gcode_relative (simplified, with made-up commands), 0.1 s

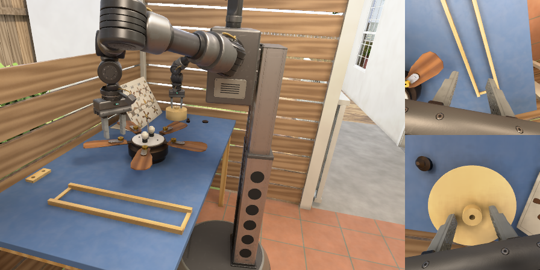R 388 -714 845, 0 0 -100, 97 24 0, 56. L 425 349 1066, 0 0 -100, 65 76 0, 48. Base. Camera 80 1183 1436, 5 -92 -39, -100 -8 6

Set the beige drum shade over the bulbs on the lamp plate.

T1 G91 G1 X0.0 Y0.0 Z0.0 A0.0 B0.0 C0.0 S18.2
